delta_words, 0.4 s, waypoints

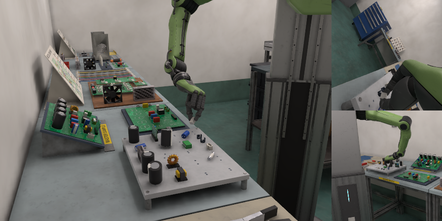R 90 362 968, -12 87 -48, 67 -29 -69, 1, tips 15 36 124, 16 59 125, 7 45 62, -10 43 55. Base. Camera 414, -1 33 94, 100 2 0

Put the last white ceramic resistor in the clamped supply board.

R left 55 down 2 away 38 tipaway 13 cw 15 tipright 20 close 1t502520492i503482493m500499501r500500500 B500500500
